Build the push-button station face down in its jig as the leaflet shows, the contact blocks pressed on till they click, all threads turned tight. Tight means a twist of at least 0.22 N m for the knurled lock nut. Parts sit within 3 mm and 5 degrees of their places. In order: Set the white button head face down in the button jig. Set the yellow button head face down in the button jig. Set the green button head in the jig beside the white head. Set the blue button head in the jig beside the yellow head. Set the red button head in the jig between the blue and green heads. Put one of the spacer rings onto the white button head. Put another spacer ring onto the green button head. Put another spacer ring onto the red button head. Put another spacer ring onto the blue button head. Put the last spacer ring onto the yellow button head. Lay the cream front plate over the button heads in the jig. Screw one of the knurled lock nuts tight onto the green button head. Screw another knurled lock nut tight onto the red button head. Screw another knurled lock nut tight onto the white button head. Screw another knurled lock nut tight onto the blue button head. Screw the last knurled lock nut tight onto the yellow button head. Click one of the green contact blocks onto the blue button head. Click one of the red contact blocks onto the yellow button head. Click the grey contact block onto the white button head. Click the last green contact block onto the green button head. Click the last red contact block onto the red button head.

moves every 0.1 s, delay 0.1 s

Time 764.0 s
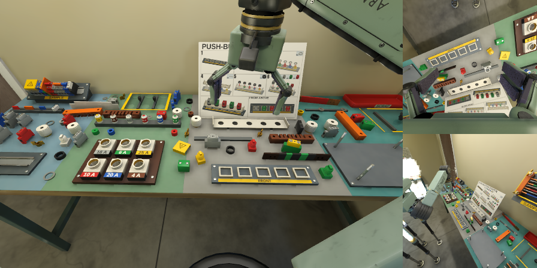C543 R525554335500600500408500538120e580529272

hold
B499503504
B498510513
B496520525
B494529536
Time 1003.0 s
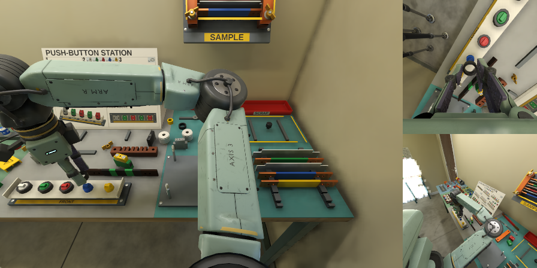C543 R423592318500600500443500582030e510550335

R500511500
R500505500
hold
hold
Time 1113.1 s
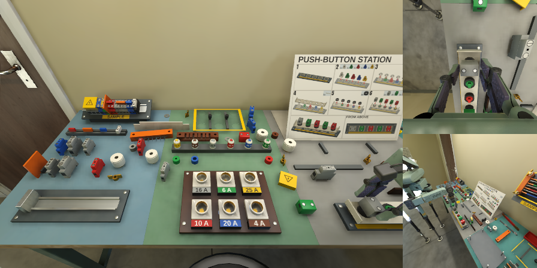C543 R603599300500600500500500600044e586552212

R493478501500510500500
R484479502500521500503
R474484504500535500500
R467491505500546500500
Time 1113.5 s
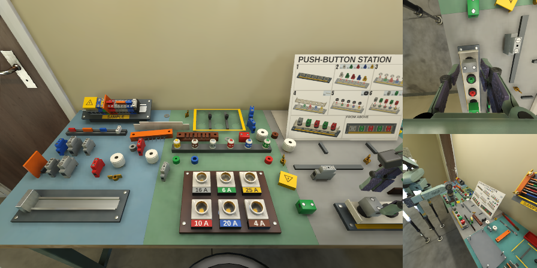C543 R600590300500600500515500599045e584547213

R462495505500553500500e493484501
R462499505500554501500e500497503
R462502506500555501500e504503505
R463507505500553501500e503501506
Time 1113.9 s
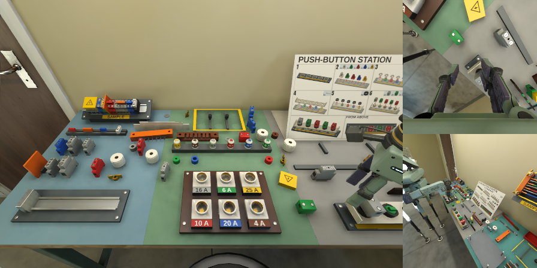C543 R586588303501600500575499566047e582540213

R466514504500547501500e505506506
R473519503500538501500e504505505
R485520502500523501500
R493517501500511500500
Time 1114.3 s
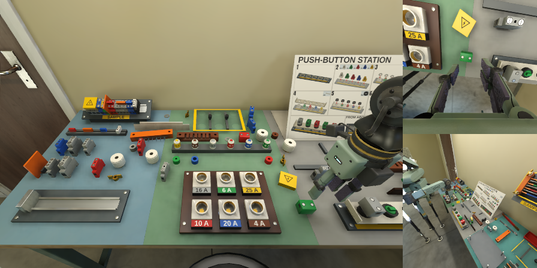C543 R572593304500600500600500507047e583542215

R498511501500504500500
R500505500
hold
R500500500
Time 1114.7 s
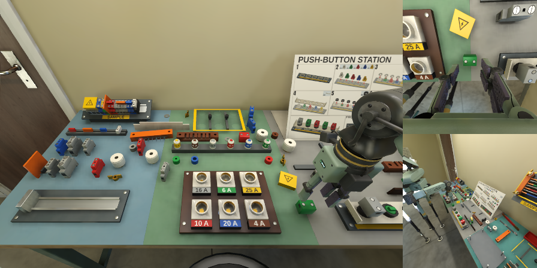C543 R570598305500600500600500496047e583542215

hold
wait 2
R500507501500500500497
R500514501500500500497
R500523501
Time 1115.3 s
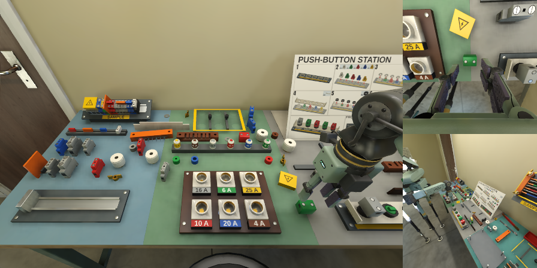C543 R570599305500600500600500496045e584542216

R500526500
R499523500
R500517500500500500483
R500509500
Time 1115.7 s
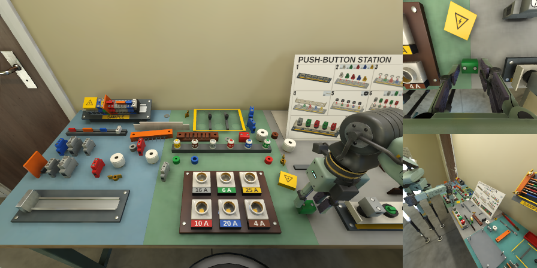C543 R570608305500600500600500497044e585546216

R500504500
hold
hold
R500496500500500500490
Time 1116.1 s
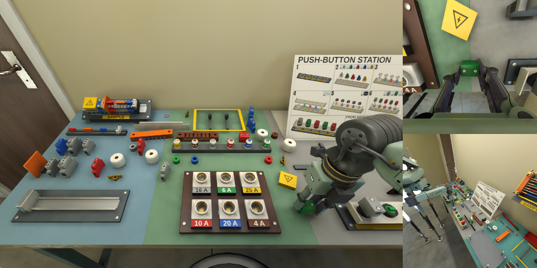C543 R570611305500600500600500497035e586547216

R500489500
R500476500
R500466500500501500500
R502459500500502500500
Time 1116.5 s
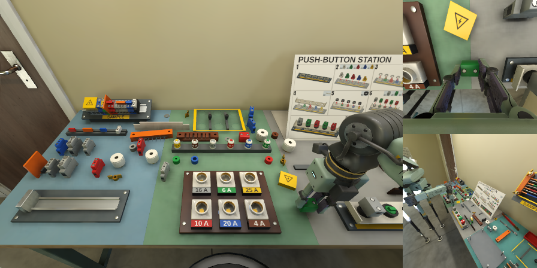C543 R570606305500600500600500497035e585545216

R505458500500505500500
R518464498500516500500e498497500
R532471496500530500500e499500498
R546483495500542501500e502507497
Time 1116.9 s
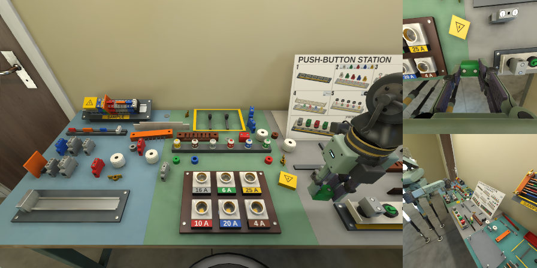C543 R573589305501600500599499486035e582540215

R552491494499548500500e500502498
R555497494499551500500e499500499
R557500494499553499500e502503501
R556505494500552499500e503504503
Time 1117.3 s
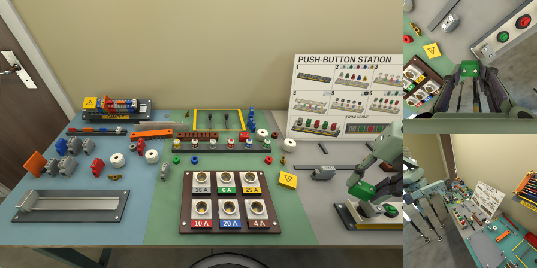C543 R593584302499600500571501430035e582541214

R553512495500549499500e502501504
R543519495500540499500e502501503
R529524497500527499500
R515523499500514499500
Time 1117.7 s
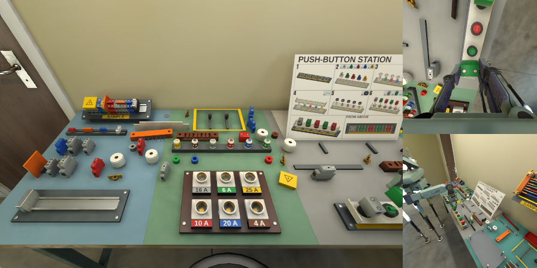C543 R614588300499600500512500401035e584542216

R505517500
R501509500500501499500
R500504500
R500502500
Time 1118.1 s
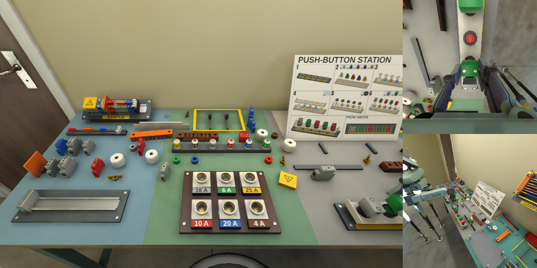C543 R618596299500600500500500400035e585545216

hold
hold
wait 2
R500503500
R499506500
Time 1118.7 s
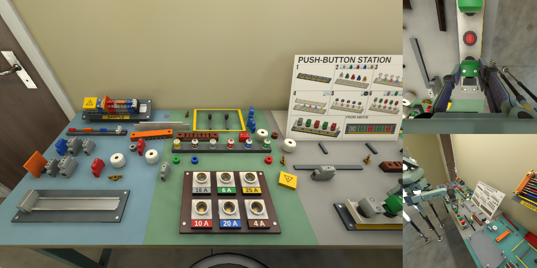C543 R618596299500600500500500400035e585545216

R499508500
R500506500
R500504500
hold
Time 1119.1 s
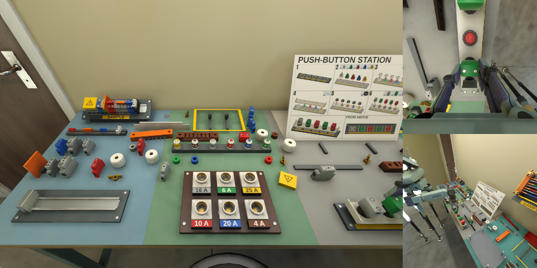C543 R618599299500600500500500400035e585546215

hold
R500504500
R500507500
R500510500
R500513500
R500516500
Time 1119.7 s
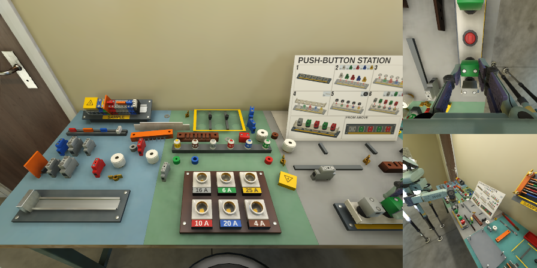C543 R618599300501600501500501400035e585546215

R500517500
R500518500
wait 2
R500513500
R500509500
R500504500
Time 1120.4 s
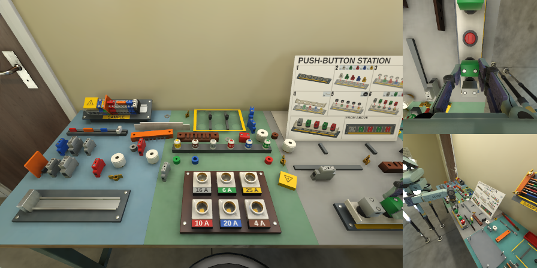C543 R618599300501600501500501400035e586547216

R500500500
R500498500
hold
R500497500
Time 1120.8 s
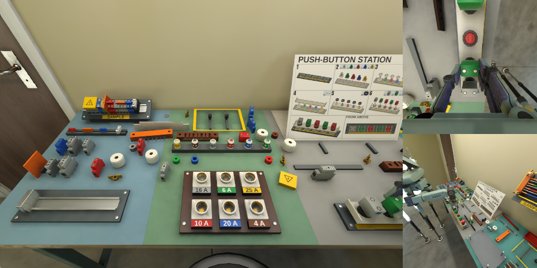C543 R618599300500600500500500400035e585546215

hold
hold
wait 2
R499501500
R499502500
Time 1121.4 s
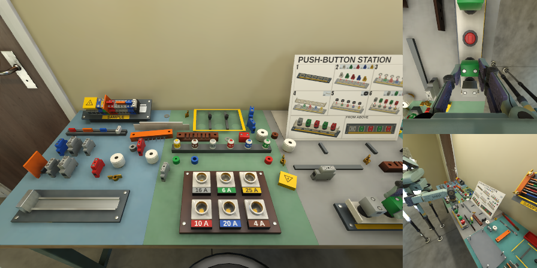C543 R618599300500600500500500400035e585546215

hold
R500501500
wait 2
R500501500500500500510
R500501500500500500509
hold
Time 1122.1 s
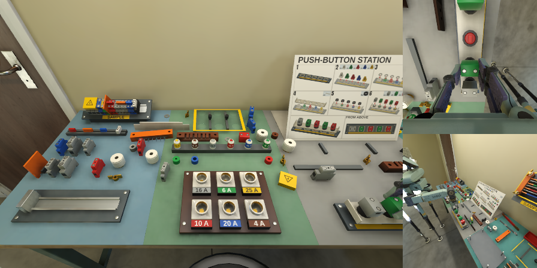C543 R618599300501600500500500400035e585546215

hold
hold
hold
hold
hold
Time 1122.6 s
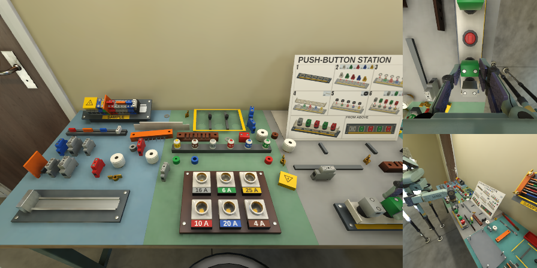C543 R618599300500600500500500400042e585546215

R500496500
R500491500
R497483502
R491477508
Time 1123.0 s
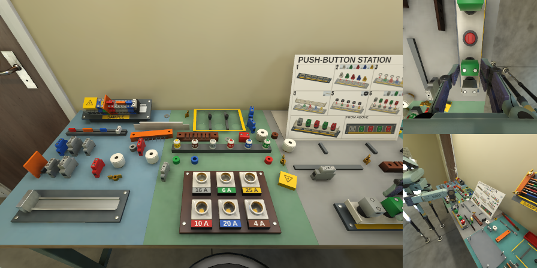C543 R618598300500600500500500400044e585545215

R481477518500501500493
R468483530e505495521
R458491538499501501500e511505528
R453496543500501501500e510502533
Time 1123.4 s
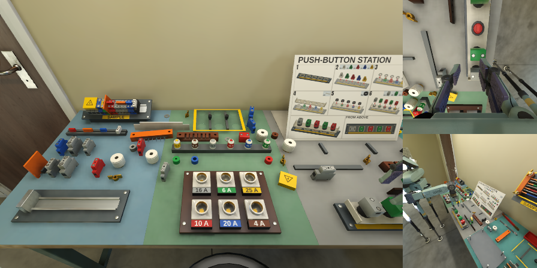C543 R610589306501600500499500400037e585541220

R453499543500502500500e506494535
R453499543500502500500
R451500544e506499544
R453501543500501500500e506505546
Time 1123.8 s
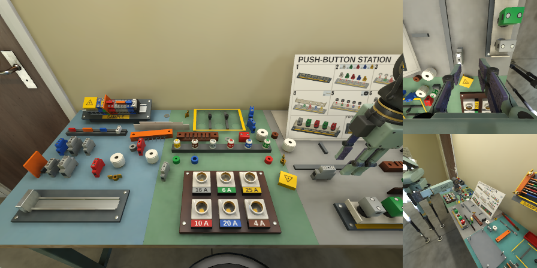C543 R594588322500600500497500400037e588540235

R452501544501502500500e503504549
R453500544
R453500543500502501500
R453499543e493505554
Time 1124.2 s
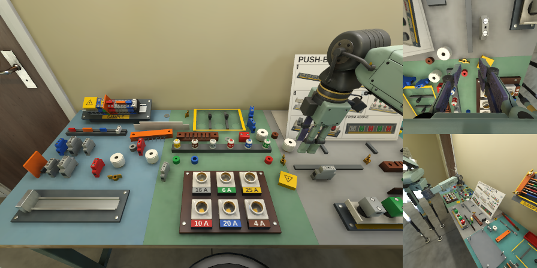C543 R572588342501600500494500400037e589540255

R453501543e491510555
R453504544501501500500e486507554
R457509539501502500500
R463516533
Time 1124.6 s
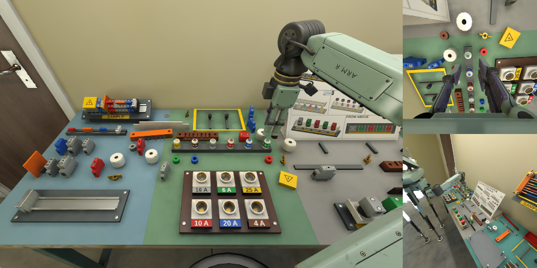C543 R552588360500600499493499400037e585541277

R475521523501501500500
R487520513
R495515505
R499508501
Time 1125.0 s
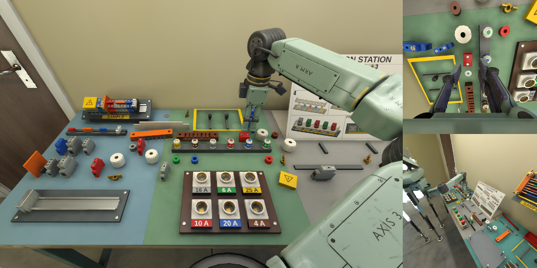C543 R541596371500600500491500400037e580543290

R500504500
hold
hold
hold
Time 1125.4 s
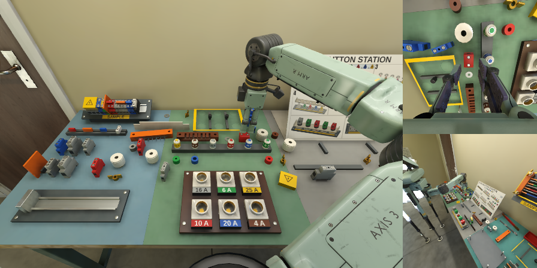C543 R541598371500600500491500400037e580544290

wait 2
R501506502500500500495
R502513503
R502522502
R501527501
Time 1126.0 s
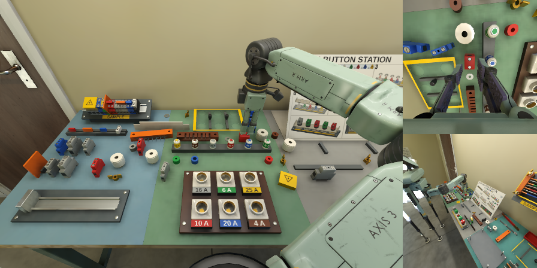C543 R541601372500600500491500400032e581545290

R500524500
R500517500500500500485
R500509500
R500504500
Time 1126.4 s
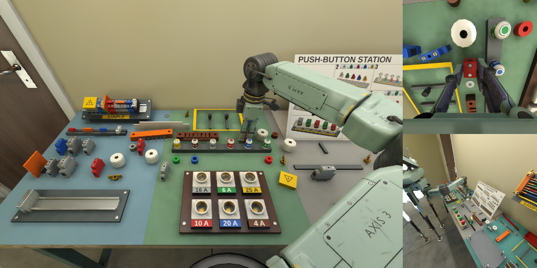C543 R541610372500600500491500400026e582549291

hold
hold
R500496500500500500490
R500487500
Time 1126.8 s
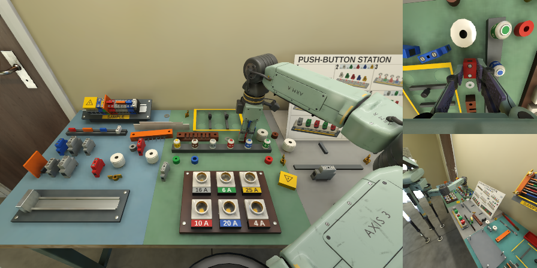C543 R541610372500600500491500400025e582550291

R500471500
R501459499
R504454497500498500500e495483496
R511455492500494500500e499486491
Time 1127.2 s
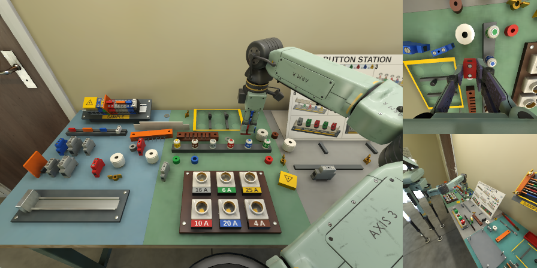C543 R542598372500600500491500400025e581545290

R525465481500487500500
R539475470500480500500
R547488463499476500500
R551495461499474500500
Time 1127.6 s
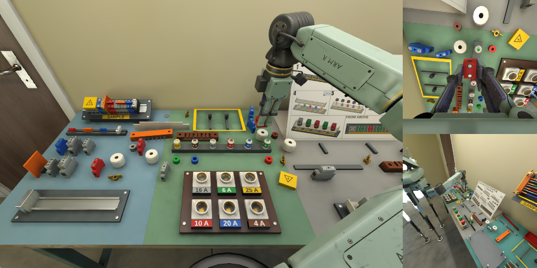C543 R553584363500600501512501401025e583541281

R551500460499473500500
R551501460500474500500
R552501459500473500500
R551500460500473500500e506504455
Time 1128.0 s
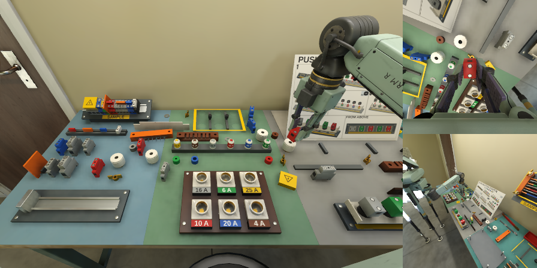C543 R572584348500600501544501410025e591546262

R552500460499473499500e503501456
R552500460500473499500e498494456
R552500460500473500500e498499461
R552500460500473500500e496498464
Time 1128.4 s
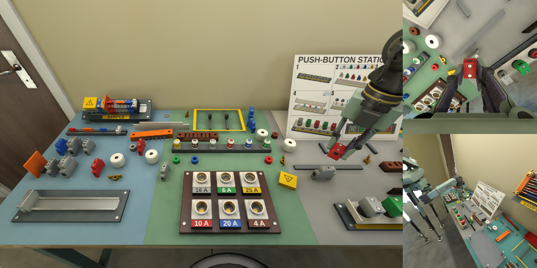C543 R595584329500600500577501436025e592548244

R552500460500472499500e495498468
R550501461500473499500
R551503460500473499500e497505476
R549508462500474500500e495500479
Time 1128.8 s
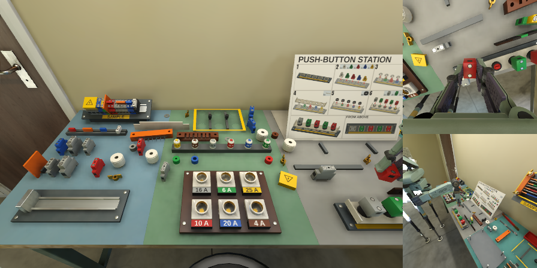C543 R616584313499600501595501469025e591548231

R543516467500477499500
R532522475500482499500
R517523487500490499500
R507520494
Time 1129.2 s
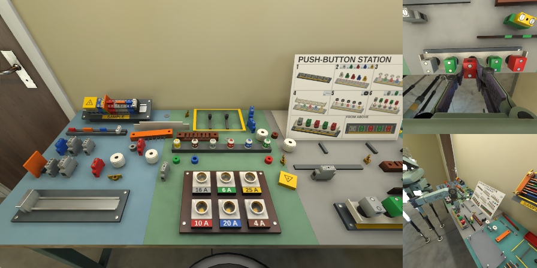C543 R632591300500600500600500498025e589551223

R501512500
R500506501
hold
hold
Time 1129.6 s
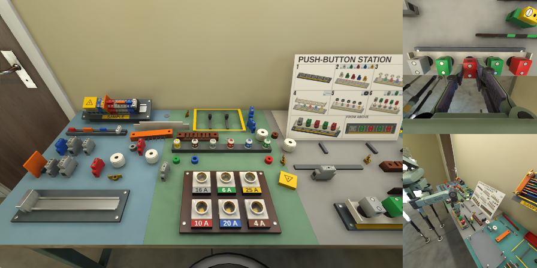C543 R632596299500600500600500500025e590554222

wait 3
R499503500
R499505500
R500507500
R500507500
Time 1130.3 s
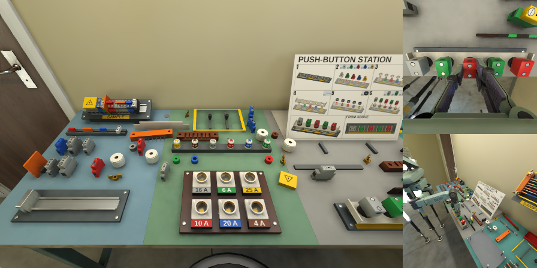C543 R632597300500600500600500499025e590554222

hold
hold
hold
R500503500
R500506500
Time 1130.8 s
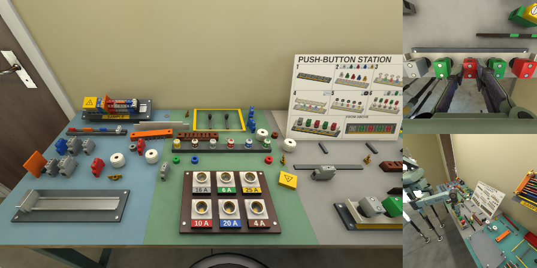C543 R632598300500600500600500499025e590555221

R500509500
R500512500
R500515500
R500517500
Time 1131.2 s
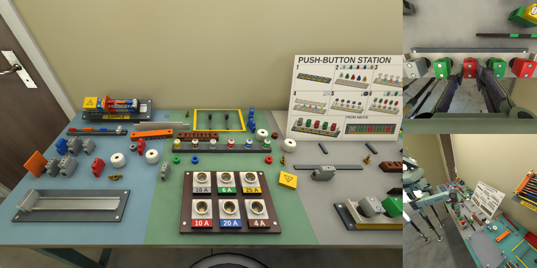C543 R633599300501600501600499499025e591555221

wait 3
R500512500
R500508500
R500503501
R500499501
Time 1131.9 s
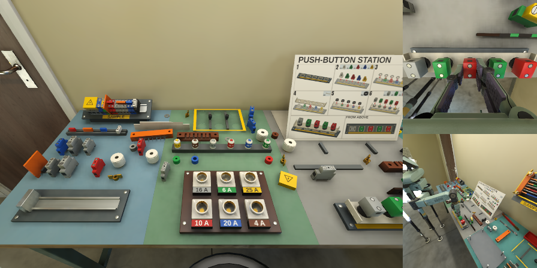C543 R632599300501600500600499499025e590555221

R500497500
R500496500
hold
hold
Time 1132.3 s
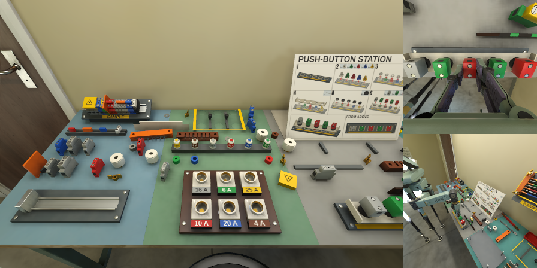C543 R632598299500600500600500499025e590555221

hold
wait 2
R500500500
R500502500
hold
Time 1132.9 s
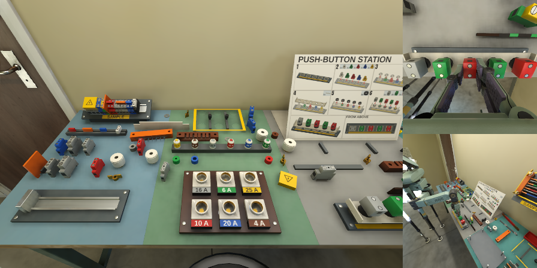C543 R632598299500600500600500499025e590555221

hold
hold
R500500500500500501510
R500500500500500501509
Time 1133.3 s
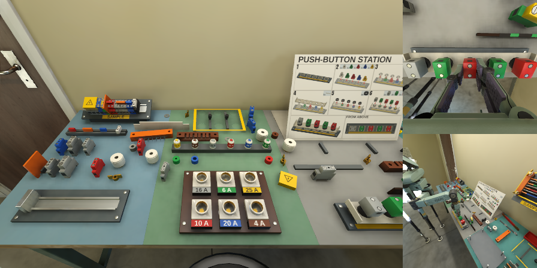C543 R632598299501600500600499499025e590555221

hold
hold
R500499500
R500494500
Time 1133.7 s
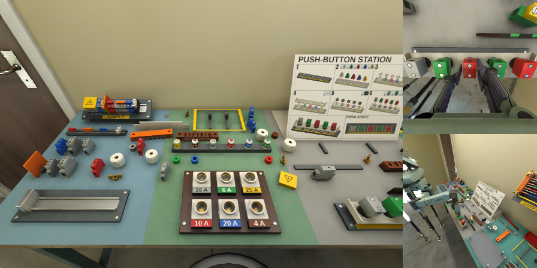C543 R632598299500600500600500499034e590555221

R500487500500500500536
R500474497
R500463493
R500454481
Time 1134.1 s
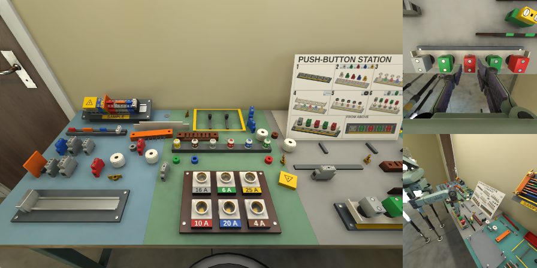C543 R632591299500600500600500499034e590553222

R500453469
R500457465
R500464469
R500475478
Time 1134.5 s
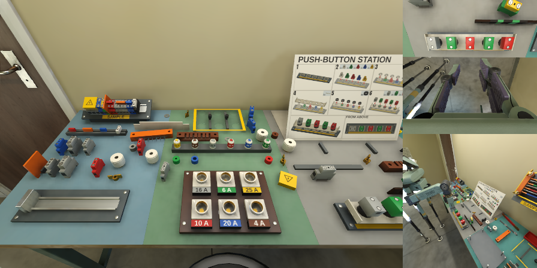C543 R632573287500600500600500499046e585544218

R500485487
R500493494
R500498498
hold
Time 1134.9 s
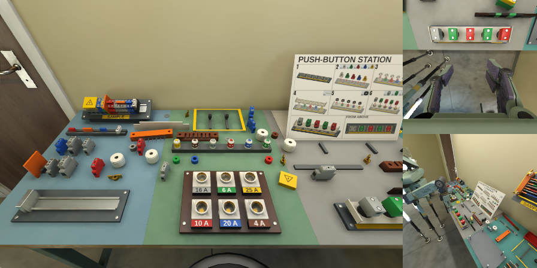C543 R632567282500600500600500499070e583541215

hold
hold
hold
hold
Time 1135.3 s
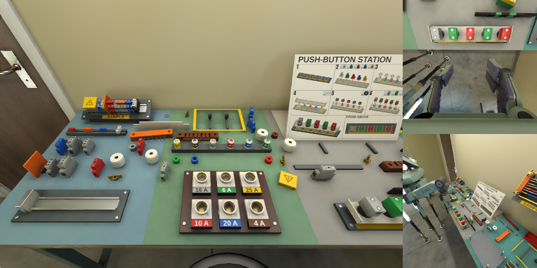C543 R632567282500600500600500499070e583541215

hold
hold
hold
hold
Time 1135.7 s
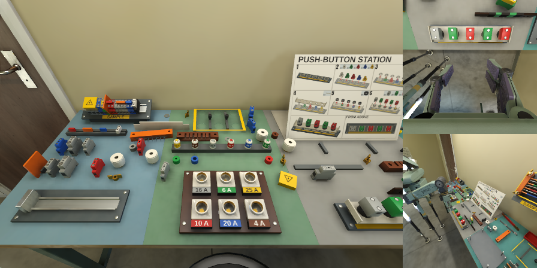C543 R632567282500600500600500499070e583541215

done
